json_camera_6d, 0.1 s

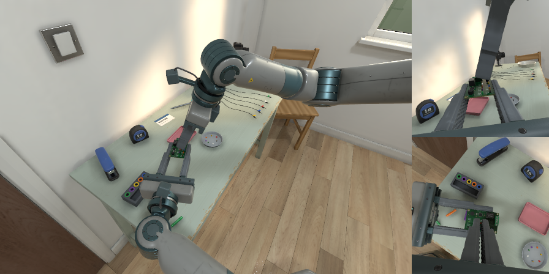R -69 18 558, -39 63 67, 12 -69 72, 4. L -80 35 594, 11 -68 72, 99 10 -6, 44. Camera 1390, 3 -72 -69
{"right": {"position": [-0.069, 0.018, 0.558], "rotation": [-0.913, -0.358, -0.193, 0.118, -0.687, 0.717], "gripper": 0.004}, "left": {"position": [-0.080, 0.035, 0.594], "rotation": [0.032, -0.725, -0.688, 0.993, 0.099, -0.058], "gripper": 0.044}}

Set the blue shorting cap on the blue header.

{"right": {"position": [-0.069, 0.019, 0.559], "rotation": [-0.914, -0.358, -0.193, 0.118, -0.687, 0.717], "gripper": 0.000}, "left": {"position": [-0.080, 0.035, 0.594], "rotation": [0.032, -0.725, -0.688, 0.993, 0.099, -0.058], "gripper": 0.034}}
